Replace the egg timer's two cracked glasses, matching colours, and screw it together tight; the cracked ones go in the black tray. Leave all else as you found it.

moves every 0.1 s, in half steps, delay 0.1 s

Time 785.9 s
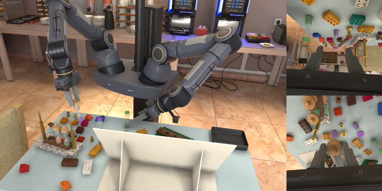C529 R436633466521597492535500593033e404542539 L497649468426561529462498407046e592566490

R613524516490500479500 L460480500510496517500
R615526517492500477500 L480490500
R617526515492500477500 L494496501
R613526514492500479500
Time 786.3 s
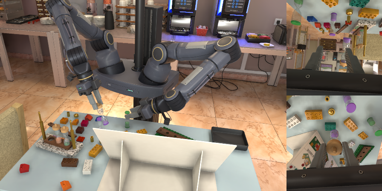C529 R460639469536593487536500593033e406544536 L490646468419550531464500407046e593574486

R603526515492500481500
R573528512494500485500
R540524506
R514514504498500498500
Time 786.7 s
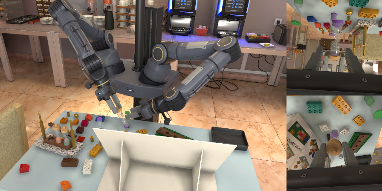C529 R479645471546587482536500593033e410547530 L490646468419550531464500407046e593574486

L500498504500500502500
hold
L500498502500500500500
R500498502 L498500502
